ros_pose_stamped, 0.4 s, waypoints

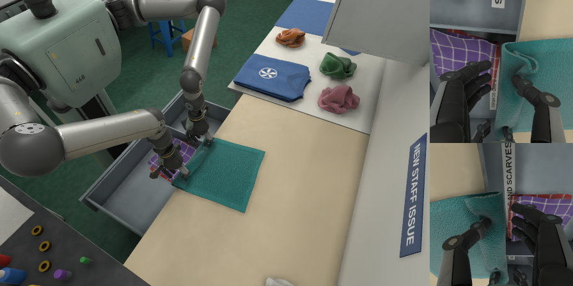R 466 -71 803, 8 3 -100, -100 1 -8, 32, tips 0 -25 144, 23 24 147, 0 24 147, -23 24 147. L 466 100 808, 3 -2 -100, 100 1 3, 32, tips 0 26 145, 23 -24 147, 0 -24 147, -23 -24 147. Base. Camera 833 -357 1592, -32 49 -81, 87 49 -4
right_pose: {position: {x: 0.4661, y: -0.0706, z: 0.8027}, orientation: {x: -0.705, y: 0.708, z: -0.017, w: 0.039}}
right_gripper: {position: 0.0316}
right_thumb: {thumb_x: 0.0000, thumb_y: -0.0251, thumb_z: 0.1445}
right_index: {index_x: 0.0230, index_y: 0.0243, index_z: 0.1470}
right_middle: {middle_x: 0.0000, middle_y: 0.0243, middle_z: 0.1467}
right_ring: {ring_x: -0.0230, ring_y: 0.0243, ring_z: 0.1465}
left_pose: {position: {x: 0.4656, y: 0.1001, z: 0.8077}, orientation: {x: 0.705, y: 0.709, z: 0.002, w: 0.017}}
left_gripper: {position: 0.0320}
left_thumb: {thumb_x: 0.0000, thumb_y: 0.0256, thumb_z: 0.1447}
left_index: {index_x: 0.0230, index_y: -0.0244, index_z: 0.1466}
left_middle: {middle_x: 0.0000, middle_y: -0.0240, middle_z: 0.1465}
left_ring: {ring_x: -0.0230, ring_y: -0.0239, ring_z: 0.1468}
base: {forward: 0.0000, left: 0.0000, turn_left: 0.000}

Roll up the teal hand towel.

right_pose: {position: {x: 0.4631, y: -0.0698, z: 0.7965}, orientation: {x: -0.700, y: 0.702, z: -0.080, w: 0.102}}
right_gripper: {position: 0.0347}
right_thumb: {thumb_x: 0.0000, thumb_y: -0.0273, thumb_z: 0.1454}
right_index: {index_x: 0.0230, index_y: 0.0253, index_z: 0.1470}
right_middle: {middle_x: 0.0000, middle_y: 0.0253, middle_z: 0.1467}
right_ring: {ring_x: -0.0230, ring_y: 0.0250, ring_z: 0.1465}
left_pose: {position: {x: 0.4623, y: 0.1003, z: 0.7993}, orientation: {x: 0.701, y: 0.705, z: 0.068, w: 0.084}}
left_gripper: {position: 0.0355}
left_thumb: {thumb_x: 0.0000, thumb_y: 0.0278, thumb_z: 0.1453}
left_index: {index_x: 0.0230, index_y: -0.0248, index_z: 0.1467}
left_middle: {middle_x: 0.0000, middle_y: -0.0250, middle_z: 0.1465}
left_ring: {ring_x: -0.0230, ring_y: -0.0254, ring_z: 0.1468}
